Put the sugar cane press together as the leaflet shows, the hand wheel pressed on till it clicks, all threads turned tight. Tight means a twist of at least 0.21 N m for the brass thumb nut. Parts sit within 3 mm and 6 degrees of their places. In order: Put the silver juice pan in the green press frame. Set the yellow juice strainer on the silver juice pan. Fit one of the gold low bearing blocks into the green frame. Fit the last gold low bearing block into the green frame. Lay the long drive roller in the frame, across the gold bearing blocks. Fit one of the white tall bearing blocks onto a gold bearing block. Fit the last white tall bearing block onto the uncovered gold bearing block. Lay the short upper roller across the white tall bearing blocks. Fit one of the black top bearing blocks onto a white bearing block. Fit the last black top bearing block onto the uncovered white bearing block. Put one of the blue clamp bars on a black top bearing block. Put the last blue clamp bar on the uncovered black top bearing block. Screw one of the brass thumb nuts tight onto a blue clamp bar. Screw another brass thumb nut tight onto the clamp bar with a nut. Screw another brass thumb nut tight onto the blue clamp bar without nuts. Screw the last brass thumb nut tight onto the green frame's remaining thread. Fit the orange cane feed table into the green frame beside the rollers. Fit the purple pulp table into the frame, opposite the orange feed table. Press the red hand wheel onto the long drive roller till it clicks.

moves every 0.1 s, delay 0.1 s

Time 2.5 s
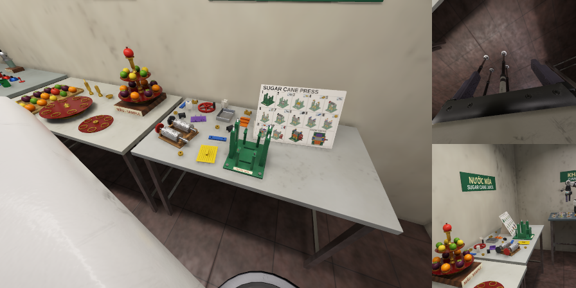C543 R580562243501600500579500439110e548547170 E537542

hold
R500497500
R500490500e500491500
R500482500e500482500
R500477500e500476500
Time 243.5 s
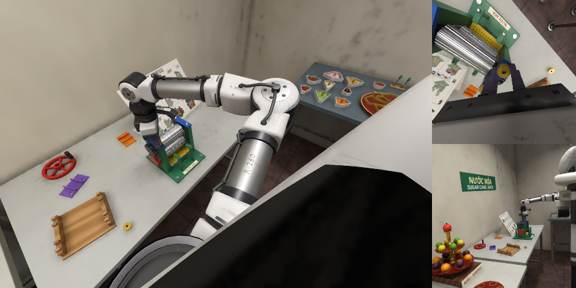C549 R439616353499600501523501403029e524551321 E466549

R500500499500487500500e500500500
R500500499500464500500
R500500500500446500500e502510502
R500500500500440500500
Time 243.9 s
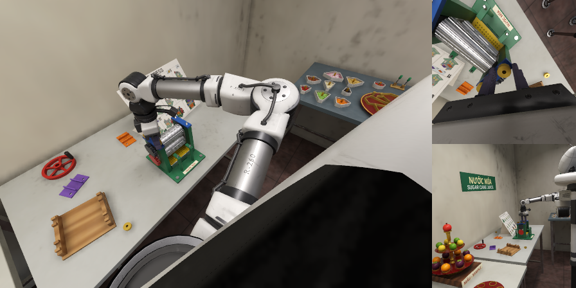C549 R439616353499600501543501410034e524552321 E466549

R500500500500439500500e501513503
R500500500500439500500
R500500500500439500500e501510502
R499500500500439500500
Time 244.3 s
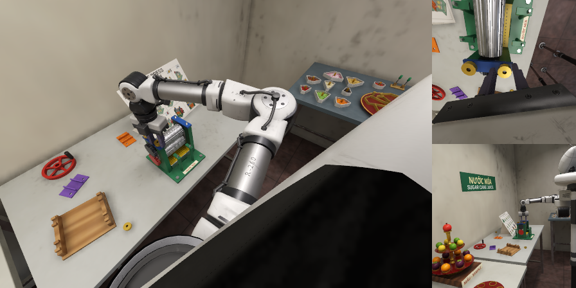C549 R439616353499600500596501473034e525557322 E466549

R500500500500439500500e500509502
R500501500500439500500
R500500500501439500500e501509501
R500500499501439500500
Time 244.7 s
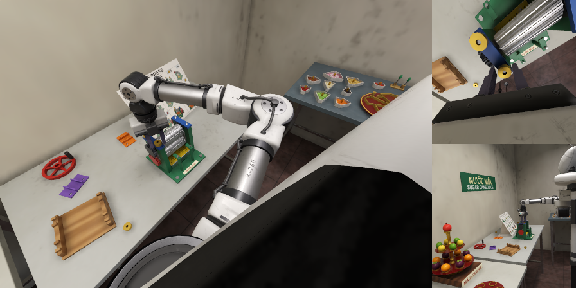C549 R439616353499600500583501555034e525562323 E466549

R500500500500439500500e500507501
R500500500500439500500
R500500500500439500500e500507501
R499500500500439500500
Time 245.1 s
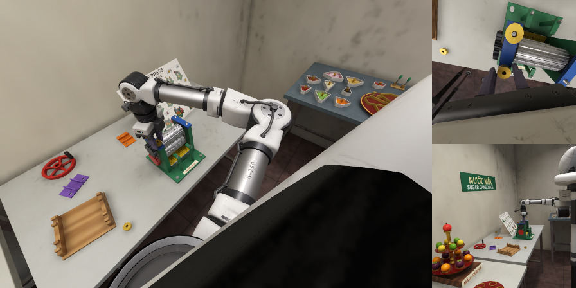C549 R439616353499600501513500599034e525565324 E466549

R500500500500439500500e499505501
R500500500500439500500
R500500500501439500500e499506501
R499500500501439500500
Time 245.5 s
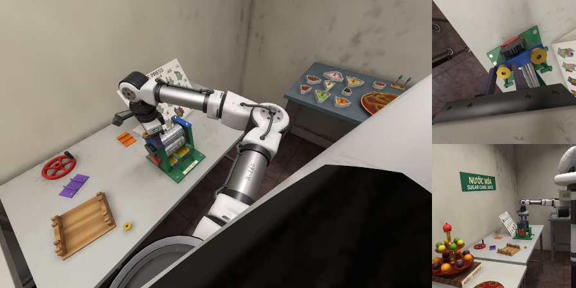C549 R439616353499600500434499575034e525568324 E466549

R500500500500439500500e498503501
R501501500500439500500
R501500500500452500466
R500500500500475500500
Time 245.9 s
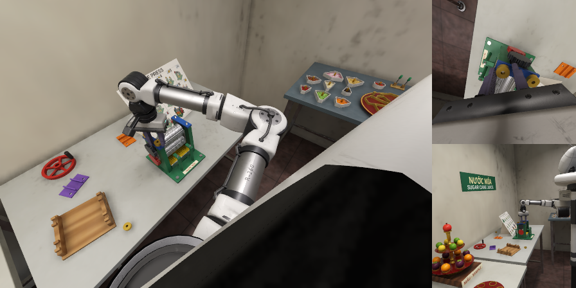C549 R439616353499600501400499499034e524571324 E466549

hold
hold
hold
hold
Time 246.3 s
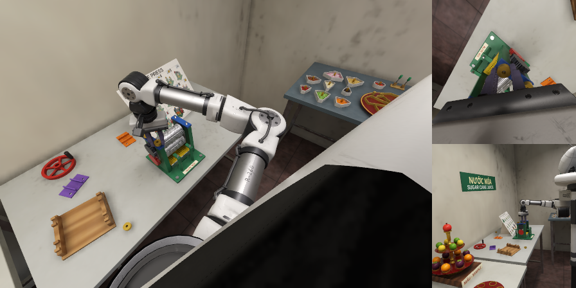C549 R439616353499600501403499477026e524572325 E466549

R499500499500512501500e502497499
R499500499500534500500
R499500499500551500500e501493499
R498500499500558500500
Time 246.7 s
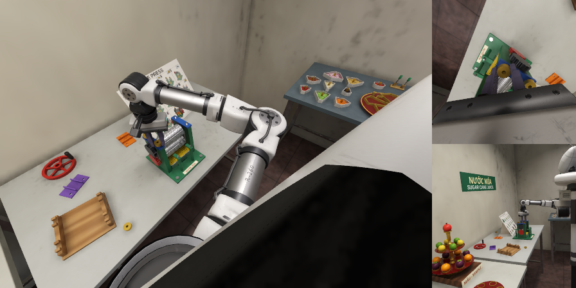C549 R439616353499600501400499496026e524571324 E466549

R498500499500559500500e501493499
R498500499500559500500
R498500499500559500500e501492499
R498500500500559500500
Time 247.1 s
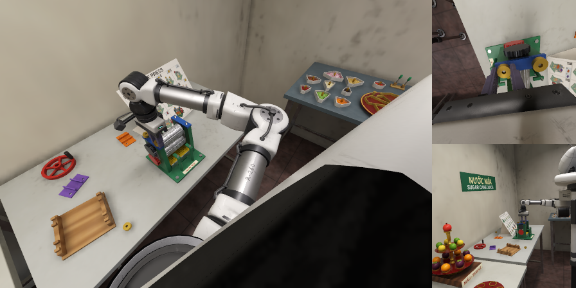C549 R439616353499600500428499569026e525568324 E466549

R498500500500559500500e501493499
R498500500500559500500
R498500500500560500500e500491499
R498500500500560500500
